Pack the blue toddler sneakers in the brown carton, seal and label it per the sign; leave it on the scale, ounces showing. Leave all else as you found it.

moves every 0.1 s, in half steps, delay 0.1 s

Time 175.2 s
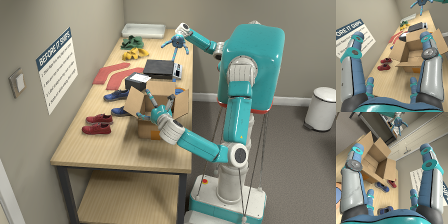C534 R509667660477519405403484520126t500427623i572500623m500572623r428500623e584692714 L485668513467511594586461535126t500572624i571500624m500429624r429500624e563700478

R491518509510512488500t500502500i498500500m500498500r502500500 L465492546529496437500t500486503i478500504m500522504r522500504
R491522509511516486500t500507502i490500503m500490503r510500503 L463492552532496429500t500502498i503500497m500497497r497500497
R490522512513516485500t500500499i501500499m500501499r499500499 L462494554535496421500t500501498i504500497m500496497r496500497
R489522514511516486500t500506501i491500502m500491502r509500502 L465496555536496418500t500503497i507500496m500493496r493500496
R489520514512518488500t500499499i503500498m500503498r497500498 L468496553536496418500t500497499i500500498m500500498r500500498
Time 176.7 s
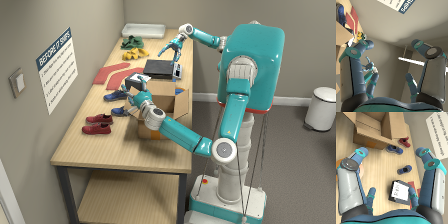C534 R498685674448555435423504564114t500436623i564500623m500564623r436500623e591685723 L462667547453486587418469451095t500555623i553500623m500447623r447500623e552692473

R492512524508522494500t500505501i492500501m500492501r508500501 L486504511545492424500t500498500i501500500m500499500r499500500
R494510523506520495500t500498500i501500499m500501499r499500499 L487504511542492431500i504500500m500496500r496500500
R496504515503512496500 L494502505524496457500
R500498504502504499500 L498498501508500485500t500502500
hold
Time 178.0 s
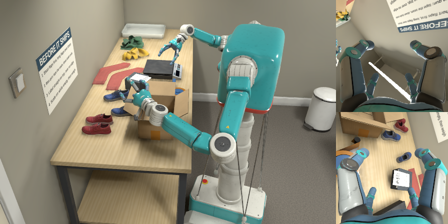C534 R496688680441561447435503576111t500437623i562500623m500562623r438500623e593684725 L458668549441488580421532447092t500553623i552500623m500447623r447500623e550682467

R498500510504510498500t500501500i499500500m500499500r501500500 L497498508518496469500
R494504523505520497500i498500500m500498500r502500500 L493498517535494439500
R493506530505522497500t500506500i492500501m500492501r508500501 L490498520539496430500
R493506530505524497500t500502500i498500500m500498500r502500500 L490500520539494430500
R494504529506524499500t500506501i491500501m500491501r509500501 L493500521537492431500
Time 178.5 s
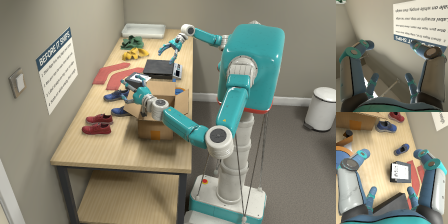C534 R495689685436564457446502584104t500441623i558500623m500558623r442500623e594683726 L456668552435495575446573458092t500553623i552500623m500447623r447500623e546672463

R494502529505524502500t500501500i501500500m500501500r499500500 L493500521538492432500
R494500529505524502500t500502500i495500500m500495500r505500500 L493502521536488433500
R494498529505524502500t500499499i502500499m500502499r498500499 L492504520536486433500
R497496530504524503500 L489508519537484435500
R497494530504524505500t500501500i502500500m500502500r498500500 L486512518538480437500e466486517
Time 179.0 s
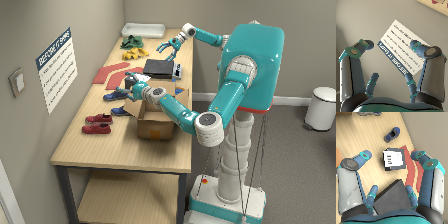C534 R493690694427564476467497594099t500443623i555500623m500555623r445500623e595684726 L453670558429513569508599489092t500553623i552500623m500447623r447500623e536658463

R497492530505524506500t500501500 L483514520539476439500e466504521
R497488530504524507500t500502500i499500500m500499500r501500500 L478514519542472440500e468524525
R496488529502522508500 L477518522543470441500e467544534
R498486528503522510500i499500500m500499500r501500500 L477520527543466443500e467558543
R500484527503522512500t500506501i492500501m500492501r508500501 L476518532544464445500
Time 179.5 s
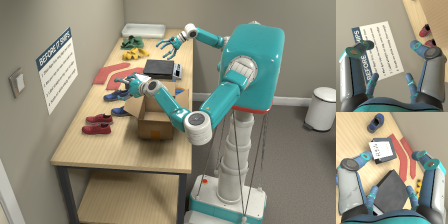C534 R491688703420560495489493599098t500444623i556500623m500556623r444500623e597686725 L447675564425530559557574535092t500553623i552500623m500447623r447500623e526662469

R500484527502520513500t500502500i498500500m500498500r502500500 L478516537545462447500
R499482525502520513500t500507500i489500500m500489500r511500500 L482516540543462450500
R501480524502518513500t500499500i501500500m500501500r499500500 L486514540539464457500
R503480519502514513500i502500500m500502500r498500500 L492510537532470465500
R503484512500510509500 L497506530524476472500e481528552
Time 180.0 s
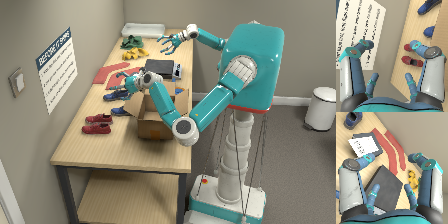C534 R491683711414550511508491599087t500449623i550500624m500550624r450500624e599689723 L442681574424544548561521577092t500553623i552500623m500447623r447500623e517680488

R503492505500506504500 L499502516513486485500
hold
hold
hold
E497500
E481500
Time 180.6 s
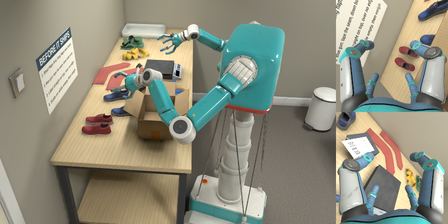C534 R491682712413548515512492599092t500447624i552500623m500552623r448500623e599690722 L442682578425548545555509583092t500553623i552500623m500447623r447500623e515684495

E453500
R502496499 E427500
E417500
E430500
hold
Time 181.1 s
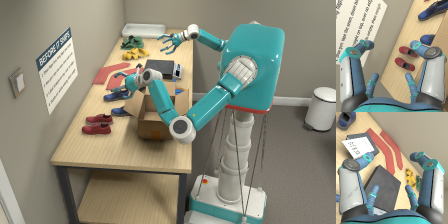C534 R491682712413548515512492599092t500447624i552500623m500552623r448500623e599690722 L442682578425548545555509583092t500553623i552500623m500447623r447500623e515684495

hold
hold
hold
hold
hold
hold
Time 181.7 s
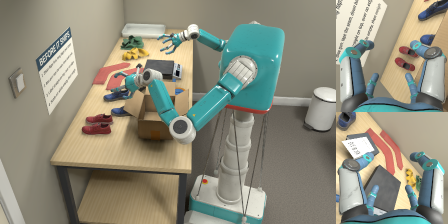C534 R491682712413548515512492599092t500447624i552500623m500552623r448500623e599690722 L442682578425548545555509583092t500553623i552500623m500447623r447500623e515684495

B500500502
B501500508
B502500520
R500498497 B503500532
B504501542
R499498499 L501498499 B505503550
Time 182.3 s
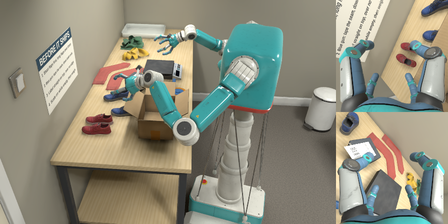C534 R485682706413547510507492599092t500447624i552500623m500552623r448500623e592690723 L442682570422548541551509586092t500553623i552500623m500447623r447500623e519684491

R497498500 B506504558
L500498497 B507505563
B508507566
R499498498500498500500 B508510568
B508512567
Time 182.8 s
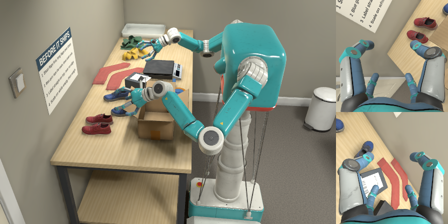C534 R458682678413547489483492598092t500447624i552500623m500552623r448500623e558690720 L450682535415548521529509595092t500553623i552500623m500447623r447500623e544684477

B508514565
B507517562
B507519559
B508522556
B508524549
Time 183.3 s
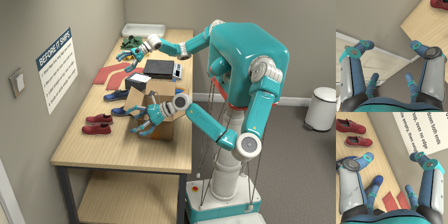C534 R436682638420548464455492589092t500447624i552500623m500552623r448500623e520690706 L468682499412548496501509600092t500553623i552500623m500447623r447500623e575684470

R500498500 B508526538
B508528532
B507529523
R500498500 B506530511
L500496504 B505531506
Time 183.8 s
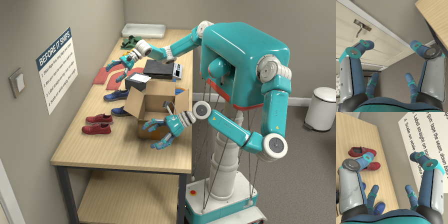C534 R428682610427548450440492580092t500447624i552500623m500552623r448500623e499690693 L484682479414548481483509598092t500553623i552500623m500447623r447500623e595684470

hold
R504496502
R500498502500502500500 L500498500
hold
hold
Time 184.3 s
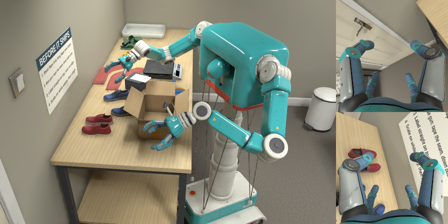C534 R427682609428548450440492579092t500447624i552500623m500552623r448500623e497690692 L485682478414548480482509598092t500553623i552500623m500447623r447500623e595684470

hold
R502498500
hold
hold
R498496500502500498500 B500500500
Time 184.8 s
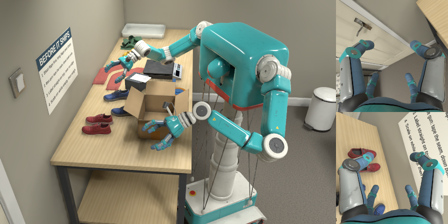C534 R427682609427548450440492580092t500447624i552500623m500552623r448500623e497690692 L485682478414548480482509598092t500553623i552500623m500447623r447500623e595684470

R480490500512498483500
R468482501525496466500
R462486505532496457500
R471500511532496457500 L496500500
R489514517530494457500
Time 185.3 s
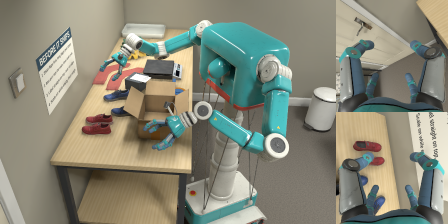C534 R421681609441570458436493577092t500447624i552500623m500552623r447500623e486679686 L485682478414548480482509598092t500553623i552500623m500447623r447500623e595684470

R504526522528494457500
R514542523530494457500 L504496500
R523556526530494457500
R535566533528494459500 L502498500
R546572538527494461500e500500498
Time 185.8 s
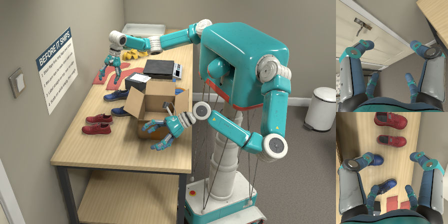C534 R423692616478596481430499572092t500447624i553500623m500552623r447500623e479669677 L484682478414548480482509598092t500553623i552500623m500447623r447500623e595684470

R552578537523494464500e499490514
R548572536519496468500e499494514
R530544523512498481500e501500506
hold
hold
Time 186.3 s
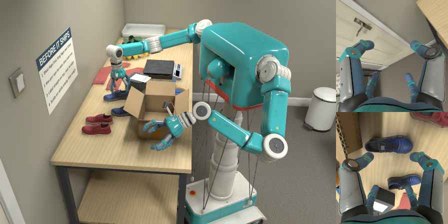C534 R435711625509600500428506569092t500447624i553500623m500553623r447500623e479668678 L484682478414548480482509598092t500553623i552500623m500447623r447500623e595684470

hold
R505534486
R509570471
R511580469500498500500
R509572471
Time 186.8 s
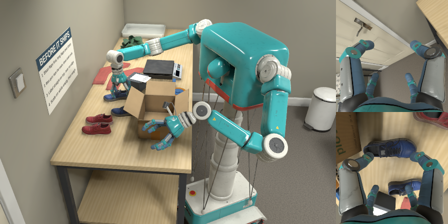C534 R436719622509600500428506569092t500447624i553500623m500553623r447500623e480672675 L485682478414548480482509598092t500553623i552500623m500447623r447500623e595684470

R510562479500498500500
R509552487
R507542493
R508538497
R508534501
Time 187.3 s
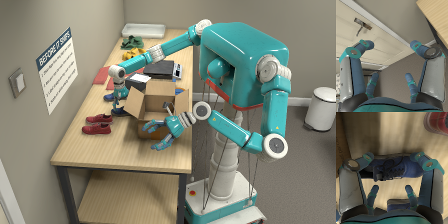C534 R438736616509600500427506568092t500447624i553500623m500553623r447500623e483679669 L485682478414548480482509598092t500553623i552500623m500447623r447500623e595684470

R506530501
R504518500
hold
hold
Rt500505500i497500500m500497500r503500500
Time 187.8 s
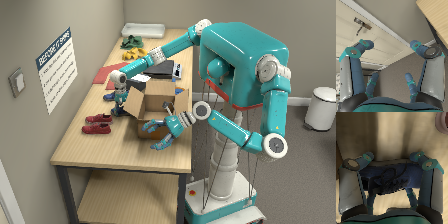C534 R439743616509600500427506568092t500447624i553500623m500553623r447500623e484682668 L485682478414548480482509598092t500553623i552500623m500447623r447500623e595684470

Rt500513500i489500500m500489500r511500500
Ri489500500m500489500r511500500
Ri498500500m500498500r511500500
Rt500506500i502500500m500502500r512500500
Rt500512500r512500500
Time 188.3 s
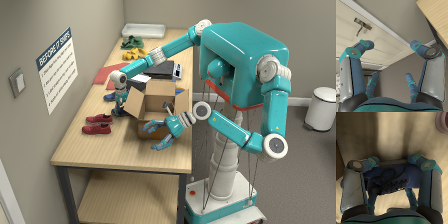C534 R439743616509600500427506568075t500459624i548500624m500548624r458500624e484682668 L485682478414548480482509598092t500553623i552500623m500447623r447500623e595684470

Rt500512500r513500500
Rt500504498i492500499m500492499r507500498
Rt500504498i490500499m500489499r509500497
hold
Ri495500500m500495500
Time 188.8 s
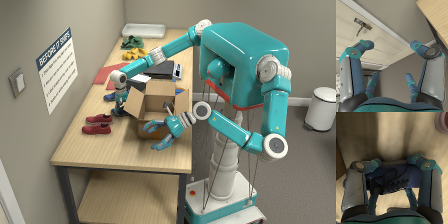C534 R439743616509600500427507568069t500463623i546500623m500546623r464500624e484681668 L485682478414548480482509598092t500553623i552500623m500447623r447500623e595684470

hold
hold
R488468523
R476440544
R473428551t500503499i493500500m500493500
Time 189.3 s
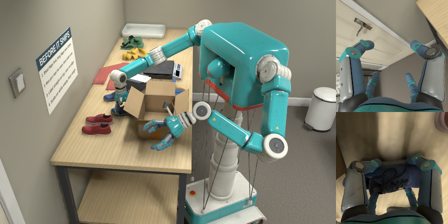C534 R438741618509600500427506568067t500465623i545500623m500546623r468500622e484681670 L485682478414548480482509598092t500553623i552500623m500447623r447500623e595684470

R474426549t500504499i491500499m500491499r504500499
R478420540500496500500i489500499m500489499r506500499
R483412532500494500500t500505499i488500499m500488499r507500498
R492402519500490500500t500506498i487500498m500487498r509500497e484452520
R499392506500486500500t500507498i486500498m500486498r510500497e481438516
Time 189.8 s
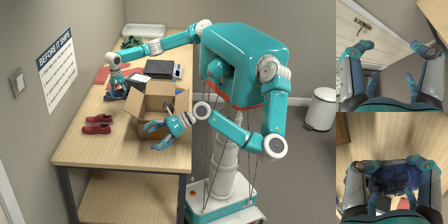C534 R431720630509600500425506566064t500466623i544500623m500544623r470500622e480671679 L484682478414548480482509598092t500553623i552500623m500447623r447500623e595684470

R504390498500484500500t500508498i485500498m501485498r510500497e479422514
R507394493500482500500t500508497i484500497m501484497r511500496e481414512
R519412484500476500500t500509497i482500497m501483497r512500496e487424507
R533432471500470500500t500510497i481500496m501481496r513500496e490440499
R550456453500462500500t500510497i480500496m501480496r514500495e493452495
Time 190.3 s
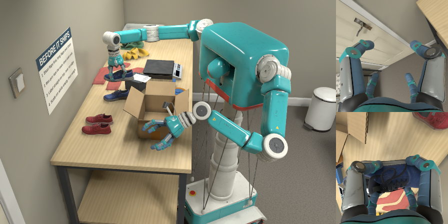C534 R432692629508600502415506552062t500468622i543500623m500543623r471500621e475651682 L485682478414548480482509598092t500553623i552500623m500447623r447500623e595684470

R565474440500454498500t500511497i479500496m501479496r515500495e492472481
R574488431500448498500t500512496i478500495m501478495r516500494e491478473
R579496426500444500500t500513496i477500494m501477494r517500494e490484463
R581498424500444500500t500514495i476500493m501476494r518500493e492498457
R581498424498444498500t500515495i474500493m501475493r519500493e491500447
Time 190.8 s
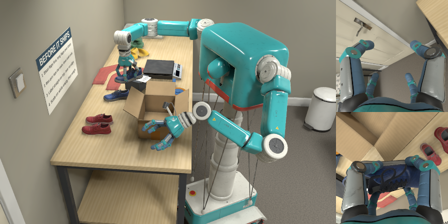C534 R450687613506600506401506509060t500468622i542500623m500542623r472500621e473642677 L485682478414548480482509598092t500553623i552500623m500447623r447500623e595684470

R581500424498444498500i473500492m501474493r520500492e492486440
R581500426500444500500t500516494i472500491m501473492r521500491e496488436
R574508433500446500500t500517494i470500491m501472492e498500436
R563528444500450498500m501472492r521500491
R541554464500456498500m502472492
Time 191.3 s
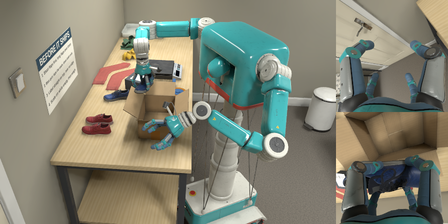C534 R472688592502600509410506456058t500469622i541500623m500540623r473500621e472641660 L485682478414548480482509598092t500553623i552500623m500447623r447500623e595684470

R518572482498464500500m502473492
R508552497498480500500m502473492
Rm502473492
R502498500m502473492
Ri470500490m502473491
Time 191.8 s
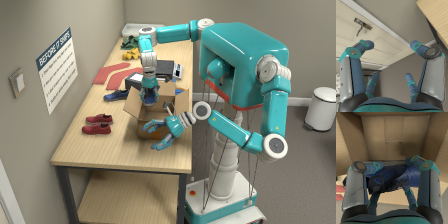C534 R478701587501600509425506434057t500469622i541500623m500540623r473500621e472648655 L485682478414548480482509598092t500553623i552500623m500447623r447500623e595684470

R500504502m502473491
R500534502m502473491
R502568502m502473491
R502584502m503473491
R502584502m503473491
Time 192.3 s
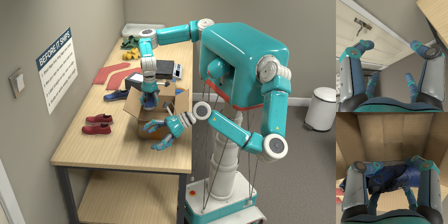C534 R478709587501600509425506435057t500469622i541500623m500540623r473500621e473653655 L485682478414548480482509598092t500553623i552500623m500447623r447500623e595684470

R502582502m503473491
R502580500t500516494m503473491
R502570500m503473491
R502558500i470499490m503473491e511526491
R500546502i470499490m503473491r520499491
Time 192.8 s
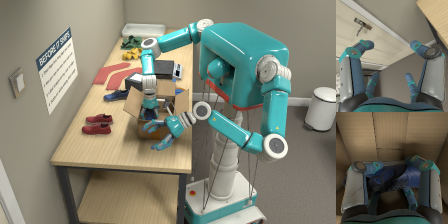C534 R478732587501600508425506435057t500469622i541500623m500540623r473500621e476665654 L485682478414548480482509598092t500553623i552500623m500447623r447500623e595684470

R502534502t500512496i477499494m503479495r516499494
R502518502t500504499i492500499m501493499r506500499
Rt500499500i501500500m500501500r499500500
Rt500498500i503500500m500503500r498500500
Rt500497500i504500500m500504500r497500500
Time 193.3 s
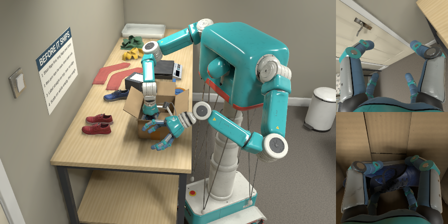C534 R478740587501600509425506435058t500468622i542500623m500540623r473500621e478669653 L485682478414548480482509598092t500553623i552500623m500447623r447500623e595684470

Rt500497500i504500500m500505500r496500500
Rt500489501i509500500m500510500r484500501
Rt500487501i510500500m500511500r480500501
Rt500491501m500511500r480500501
Rt500497500i499500500m500508500r493500501
